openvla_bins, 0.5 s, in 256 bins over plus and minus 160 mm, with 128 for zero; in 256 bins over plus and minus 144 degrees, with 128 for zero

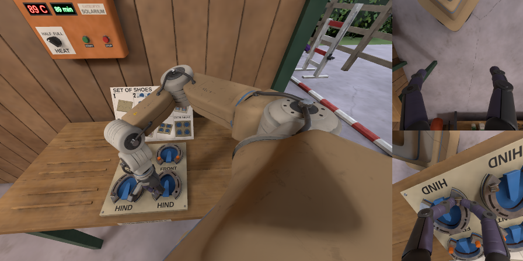R -165 238 552, 0 72 69, -94 -24 25, 9, tips 0 -12 146, 0 13 146. L -415 496 229, -1 72 70, 10 70 -71, 126, tips 0 74 147, 0 -73 147. Base. Head -56 44. Camera 612, 0 -72 -70

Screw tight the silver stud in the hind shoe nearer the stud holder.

128 128 128 128 128 128 55 128 110 132 128 146 133 128 128 128 128 128 128 255 128 128 128 128 128 128 128 128 128 128 128
